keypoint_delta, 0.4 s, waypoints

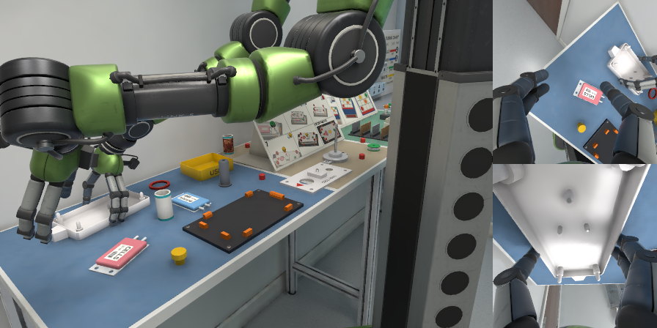R -362 377 766, -19 94 -28, 82 0 -57, 104, tips 0 -60 146, 12 61 147, -12 61 147. L -306 239 490, -41 88 23, 1 -25 97, 77, tips 0 48 146, 12 -47 147, -12 -47 147. Base. Camera 1248, -2 34 94, 100 5 0

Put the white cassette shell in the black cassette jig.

R506480500511500492485500508t500526500i500477501m500477501 L538537561462503445546509511t500486499i500511500m500511500 B500500500
